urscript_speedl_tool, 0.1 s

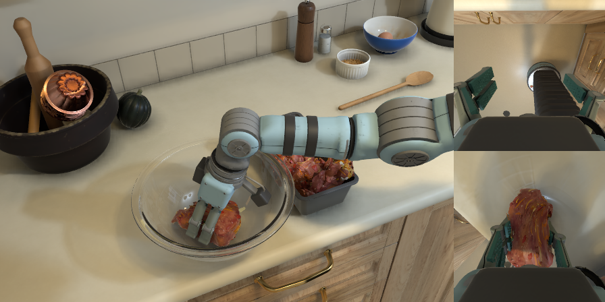R -77 655 551, -31 95 7, 38 6 92, 53. L 162 541 -160, 0 100 0, -37 0 93, 120. Camera 1600, -4 66 75, 100 6 0

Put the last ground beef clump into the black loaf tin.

speedl(in_tool([0.000, -0.004, 0.002, 0.00, 0.00, 0.00]), a=5) # right
rq_move(162) # right
speedl(in_tool([0.000, 0.000, 0.000, 0.00, 0.00, 0.00]), a=5) # left
rq_move(0) # left
